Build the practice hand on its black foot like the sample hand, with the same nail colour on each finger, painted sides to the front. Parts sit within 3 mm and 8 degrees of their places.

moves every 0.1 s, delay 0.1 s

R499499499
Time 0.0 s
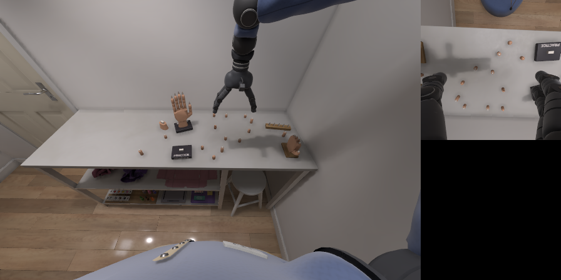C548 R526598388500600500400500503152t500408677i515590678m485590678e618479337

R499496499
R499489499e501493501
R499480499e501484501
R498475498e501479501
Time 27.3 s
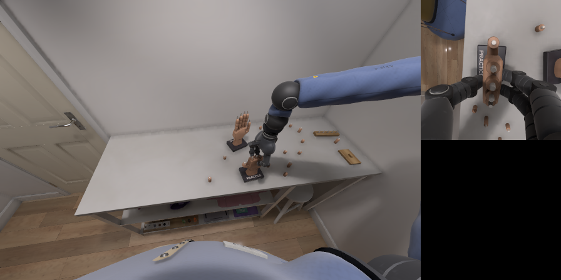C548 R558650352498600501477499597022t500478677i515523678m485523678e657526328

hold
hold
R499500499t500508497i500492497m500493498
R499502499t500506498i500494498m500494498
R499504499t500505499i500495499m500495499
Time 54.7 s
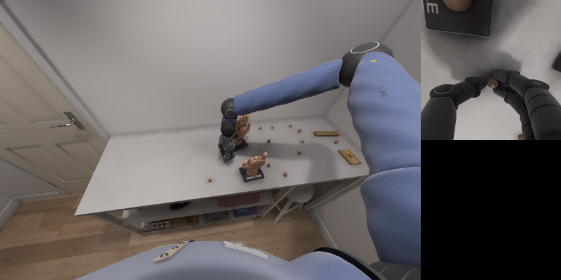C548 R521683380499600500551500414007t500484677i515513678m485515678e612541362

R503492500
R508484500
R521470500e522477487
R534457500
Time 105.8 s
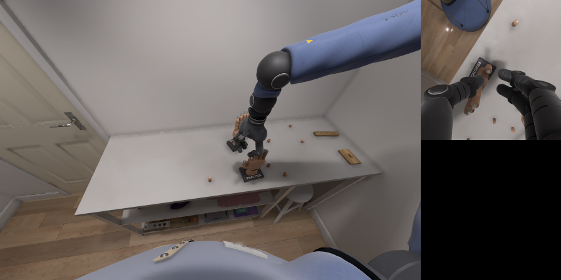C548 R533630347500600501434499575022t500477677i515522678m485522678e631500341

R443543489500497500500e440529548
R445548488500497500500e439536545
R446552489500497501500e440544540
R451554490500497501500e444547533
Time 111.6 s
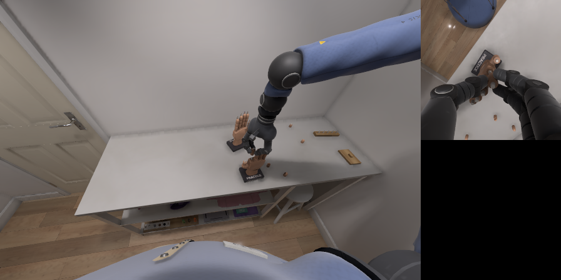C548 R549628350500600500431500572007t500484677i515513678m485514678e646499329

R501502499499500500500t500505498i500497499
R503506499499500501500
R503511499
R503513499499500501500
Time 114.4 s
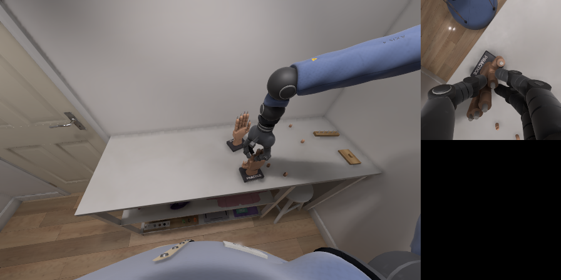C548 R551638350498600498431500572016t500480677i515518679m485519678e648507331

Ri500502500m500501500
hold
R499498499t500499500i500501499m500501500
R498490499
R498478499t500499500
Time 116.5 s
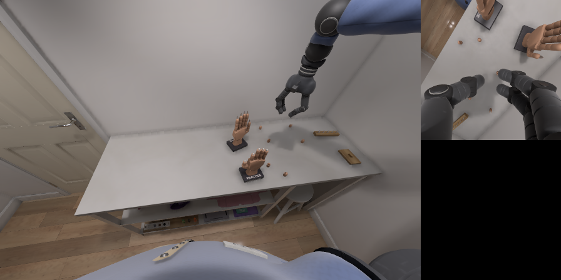C548 R598605398498600498433500574022t500477677i515522678m485521678e659497312

R550502550502501498500e489506518
R549509549e487509522
R550522549e485517528
R549535549e483525533
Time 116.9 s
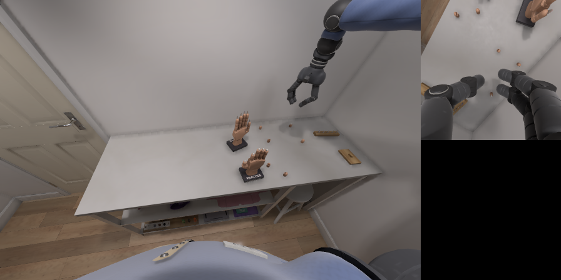C548 R621608421498600498434500575022t500477677i515522678m485521678e653500321

R545550545502501498500e482534536
R542561542e481543538
R536567536e480549537
R531568531e479553535
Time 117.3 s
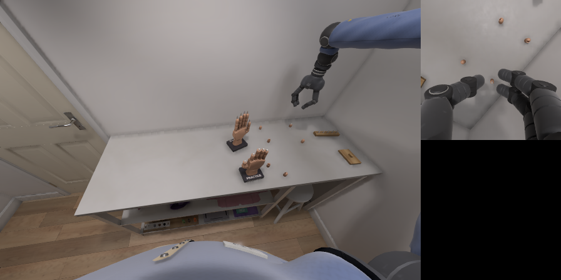C548 R640632440498600498434500576022t500477677i515522678m485521678e644517337

R526568525e478556532
R521566521
R515557516502500498500e479561524
R510546511e483560518
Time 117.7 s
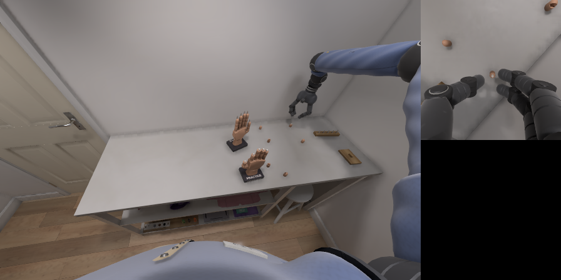C548 R652662451498600498434500576022t500477677i515522678m485521678e635540348

R505532505e487548511
R501519501e490533508
R499506499e491520505
hold
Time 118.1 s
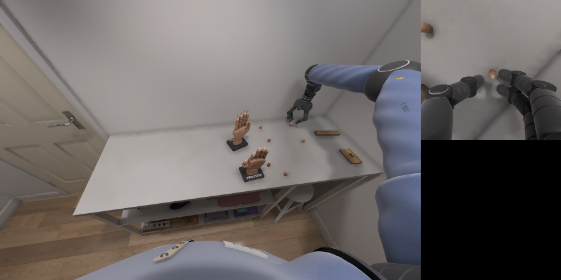C548 R655673454499600499435500576022t500477677i515522678m485521678e633551350

hold
hold
R498503499
R498507498
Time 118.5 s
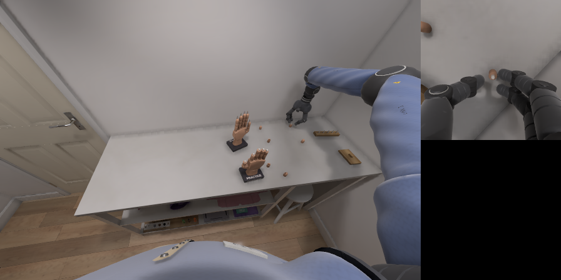C548 R655675454499600500435500576022t500477677i515522678m485521678e633553350

R498512498
R499515498
R498513497
R498508497t500505500i500497500m500496500
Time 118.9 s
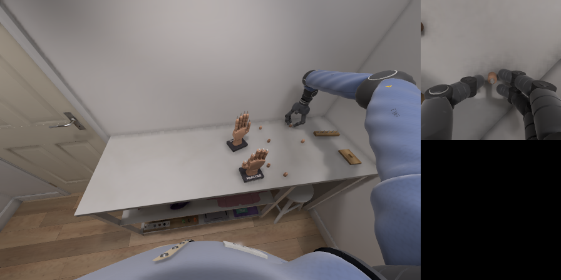C548 R654682454499600499435500576022t500477677i515522678m485521678e632557351

R499503497t500506500i500496500m500495500
Rt500506500i500496500m500495500
Rt500506500i500496500m500495500
R499498498t500506500i500496500m500495500
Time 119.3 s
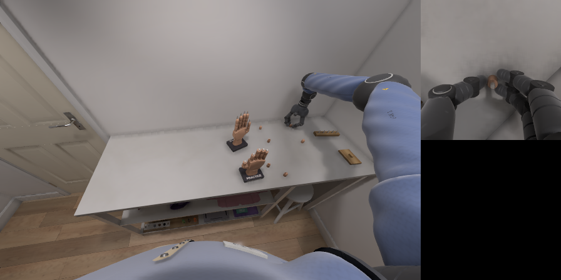C548 R654684454499600500435500576012t500483677i515518678m485517678e632558351

Rt500501500i500496501m500499500
Ri500496500
Ri500495500m500500499
Ri500494499
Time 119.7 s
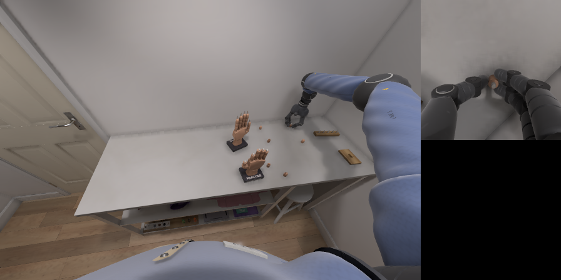C548 R654684454499600500435500576008t500484677i515514678m485516679e632558351

R499498498i500494500
Rt500502499i500497500
Rt500505498i500498498m500497499
Rt500506498i500497498
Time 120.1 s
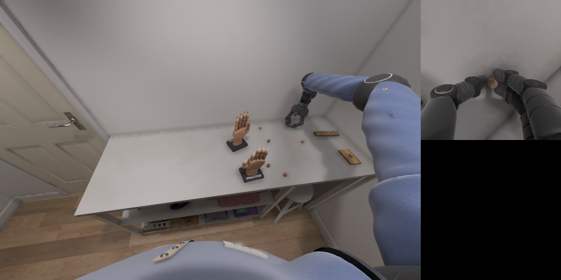C548 R654684454499600500435500576007t500484677i515511679m485516678e631558351

Rm500496499
R499497498m500497499
R497491497t500503499i500497499
R495484494
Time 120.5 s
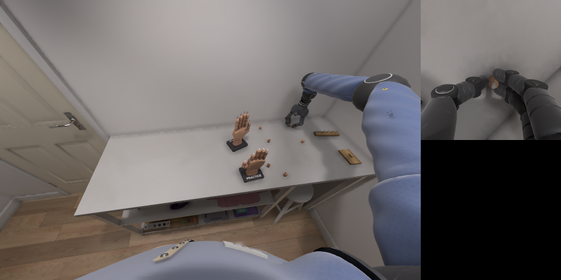C548 R654683454499600500435500576006t500485677i515512678m485516678e632557351

R492472490
R488460486500501500500
R483445481e520464484
R477435477t500504499e521457480
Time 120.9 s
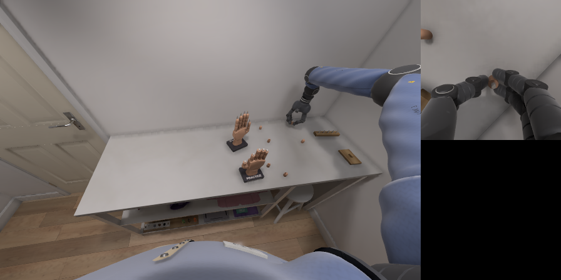C548 R650669450500600500435500576006t500485677i515512678m485516678e643543343

R471430472t500504498m500496499e521459477
R466428467t500505498e520462475
R462430462e518465474
R457431458498501501500e516468474
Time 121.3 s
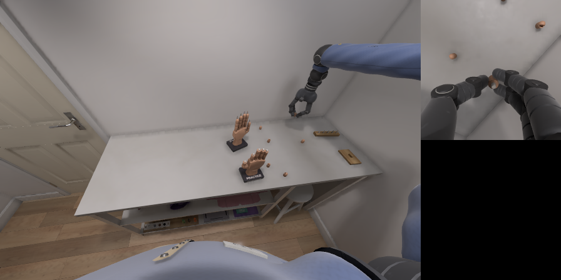C548 R638639438500600502435499576006t500485677i515512678m485516678e655524329

R452439454e514473475
R449450451e512479478
R448466449e510488483
R447478449498501501500e508492486
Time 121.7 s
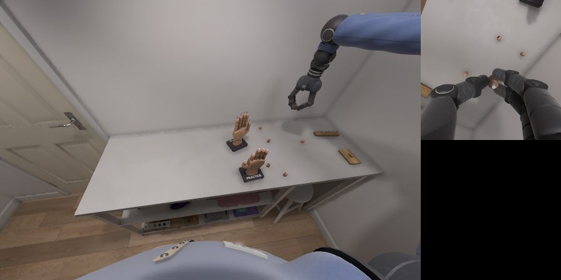C548 R617614418500600502436499577006t500485677i515512678m485516678e662514317

R447490449e506497491
R447496449e505500494
R447499448e502502498
R447499448e499496499
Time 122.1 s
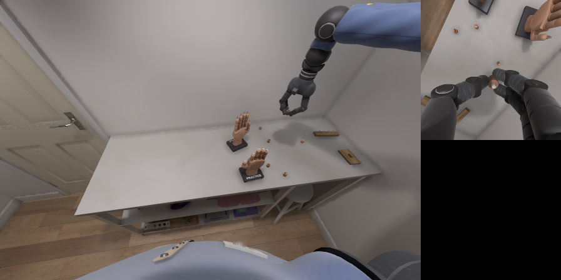C548 R595611395501600502436499577006t500485677i515512678m485516678e665512313

R448499449498501501500e491478500
R448499450e482458499
R452499454e481461500
R456498457e486479504
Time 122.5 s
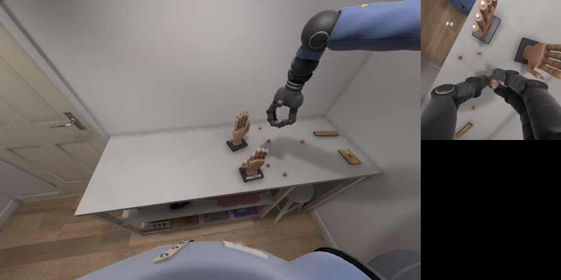C548 R575611376501600501437500578006t500485677i515512678m485516678e660501313

R461499462e490492508
R467501468e491497509
R472504473499501501500e491499510
R477508477
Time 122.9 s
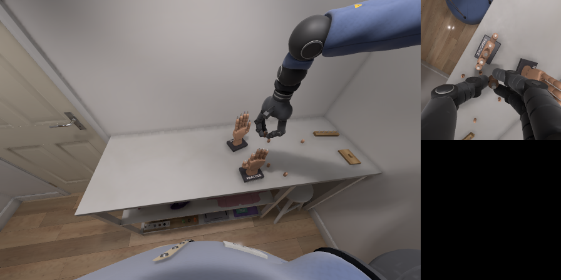C548 R558611358501600501437500578006t500485677i515512678m485516678e652493318

R481516482t500504498
R486523487t500503499i500498499
R492521492
R496514497
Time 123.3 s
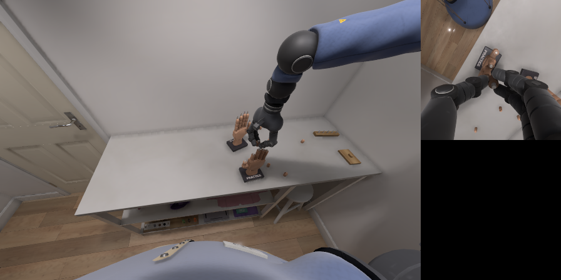C548 R551620351500600500437500578006t500485677i515512678m485516678e649497325

R498507498
Re503501498
hold
hold
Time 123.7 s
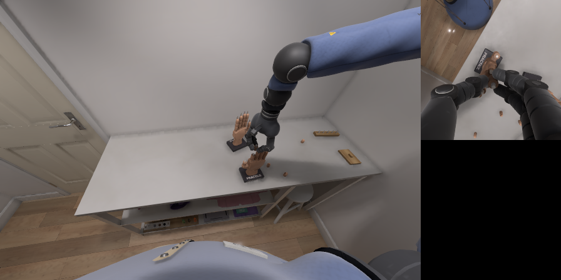C548 R551623351500600500438500578006t500485677i515512678m485516678e648498325

R499505497
R499510495501500500500
R499512496
R499511497501500500500
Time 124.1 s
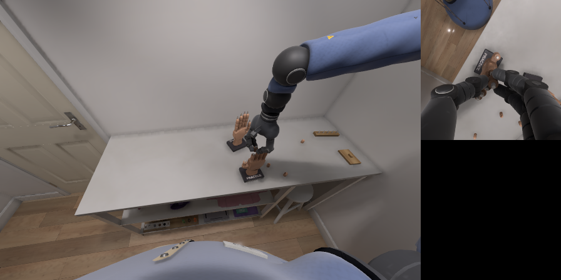C548 R551626350500600501438499578006t500485677i515512678m485516678e648501327

R498508497
R498503498
R498501499
R499501499
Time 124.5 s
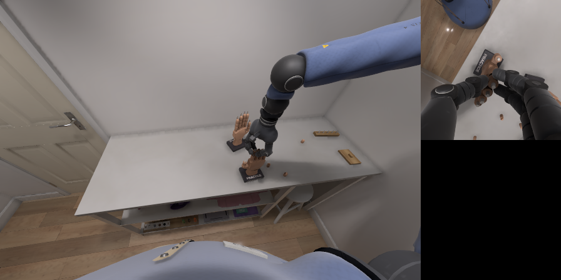C548 R551629350500600501438499578006t500485677i515512678m485516678e648502328

R499502499
hold
R499501498
R499501498
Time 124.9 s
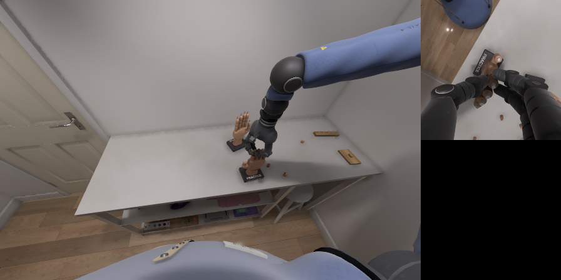C548 R551630350500600501438499578006t500485677i515512678m485516678e648503328

hold
R498499499
hold
hold
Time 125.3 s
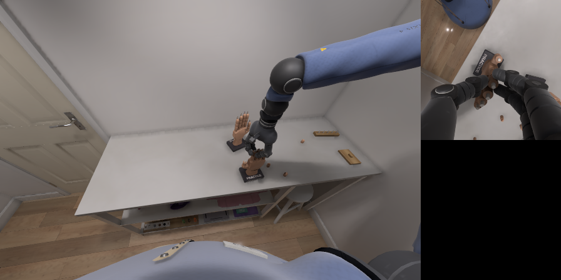C548 R551631349500600501438499578006t500485677i515512678m485516678e648503329

R499501499
R499502499
R498501499
Rt500503499m500498499
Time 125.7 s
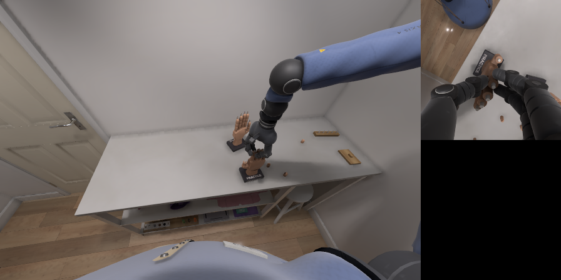C548 R551632349500600501438499578006t500485677i515512678m485516678e648504329

Rt500501500i500499500m500499500
R499499499t500499500i500501500m500501500
Rt500498500i500502500m500502500
Rt500496500i500504500m500504500
Rt500495500i500505500m500505500
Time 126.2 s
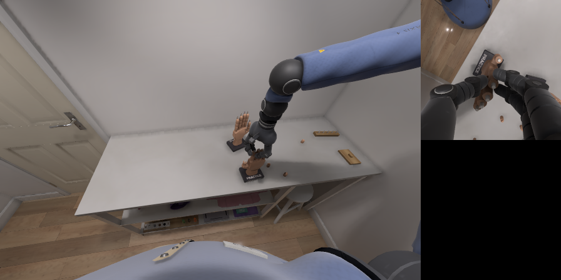C548 R550632350500600501438499578009t500483677i515513678m485517678e648504329

Rt500495500i500508500m500506500
Ri500506500m500502500
R499499499i500503500m500499500
hold
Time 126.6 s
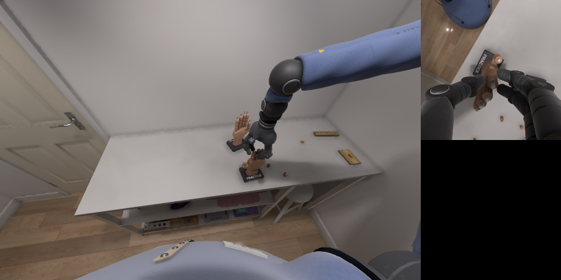C548 R550632350500600501438499578021t500478677i515521678m485522678e648504329

R499497499m500499500
R500489500e504494493
R501480500t500505500i500496500m500496500e506488488
R505468501500502500500t500504499i500498500m500498500e509485481
R509460504500503499500i500498500e513483477
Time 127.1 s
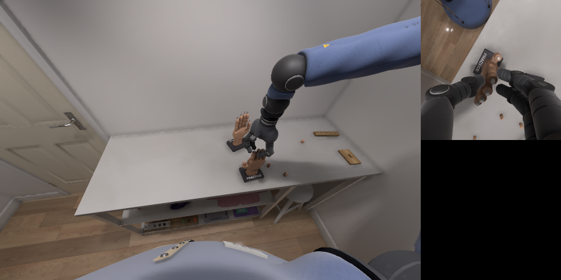C548 R551626350500600502438498578016t500480677i515519678m485519678e650499324

R515464506500504499500t500502499m500499499e514487476
R519475508500505499500t500502499i500498499m500498499e515493478
R524488511500506498500t500501500m500499500
R528496514501507498500
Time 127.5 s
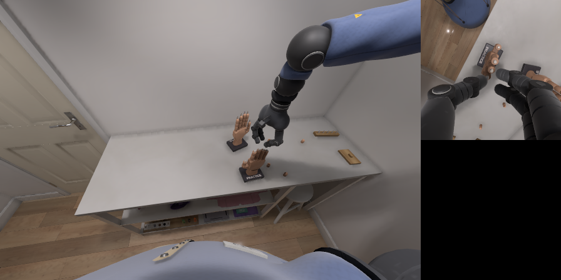C548 R559613354501600502443499582012t500483676i515517678m485517677e656495315

R533499515501508498500
R538499517501509498500m500499500e518509481
R542498518501510497500t500501500
R546498520501511497500i500499500
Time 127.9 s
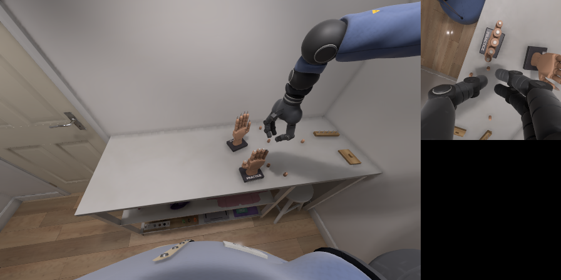C548 R575613361503600502455499589011t500483676i515517677m485517678e664498307

R551498523502512497500t500499501i500499501e518513480
R556499525502513496500e517510480
R560499527503514496500t500499500e516513482
R561498528503514496500e511504483
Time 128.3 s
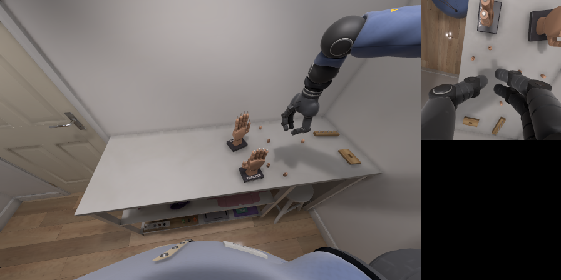C548 R599612373507600503472499596011t500482677i515516678m485516678e672504298

R562498528503514496500e506495485
R562497528503515496500e505500490
R562497528504515496500e506507494
R563498529504515496500e505508497
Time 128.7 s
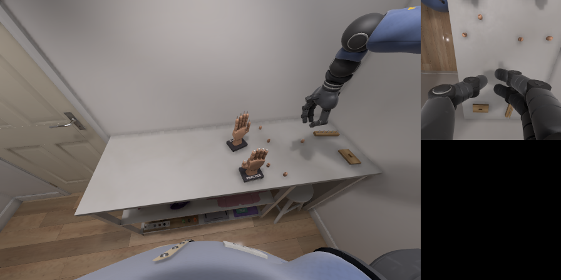C548 R627612386511599504494497600011t500482676i515516678m485516678e674503293

R563499528504515496500e503507500
R562498528504514495500e501507504
R563497528504514495500e499507507
R561497528505514496500
